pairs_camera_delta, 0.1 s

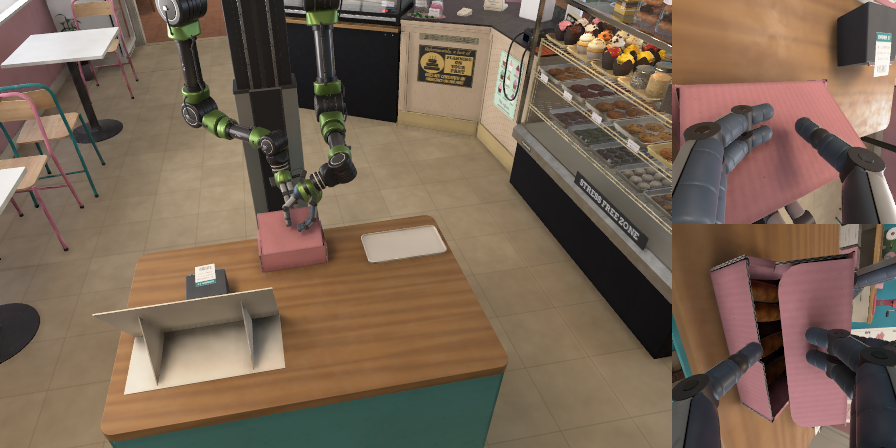R -147 -49 1693, 30 92 -27, 6 -30 -95, 39, tips 0 -29 146, 12 28 146, -12 28 146. L -130 0 1589, -39 87 30, -91 -31 -28, 20, tips 0 19 146, 12 -18 147, -12 -18 147. Base. Camera 1123, -4 -79 -62

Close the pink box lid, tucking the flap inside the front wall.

R: position x=+2 y=+22 z=+6 rotation rx=+0.2 ry=+0.0 rz=+0.0 grip=+1 thumb thumb_x=+0 thumb_y=+0 thumb_z=+0 index index_x=+0 index_y=+0 index_z=+0 middle middle_x=+0 middle_y=+0 middle_z=+0 | L: position x=-1 y=+2 z=+11 rotation rx=+0.2 ry=+0.0 rz=+0.0 grip=+1 thumb thumb_x=+0 thumb_y=+0 thumb_z=+0 index index_x=+0 index_y=+0 index_z=+0 middle middle_x=+0 middle_y=-1 middle_z=+0 | base forward=+0 left=+0 turn_left=+0.0
